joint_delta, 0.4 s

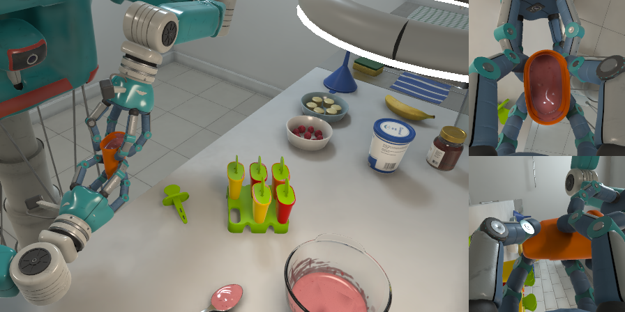R joints 37 25 -36 73 139 -77 -45, 422 -38 139, -33 93 14, 72 15 68, 29, tips 0 -17 122, 22 0 123, 0 25 123, -18 0 122. L joints 77 32 -60 99 -91 73 -37, 420 -28 181, -2 -47 -88, -45 -78 43, 41, tips 0 27 122, 28 0 123, 0 -27 123, -23 0 122. Torso joints 537. Camera 889 -396 602, -42 68 -60, 82 56 7

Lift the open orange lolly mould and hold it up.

R500500500501499500500486t500515491i475501487m500472486r522501487 L500500500499501500500485t500496499i493500498m500507498r505500498
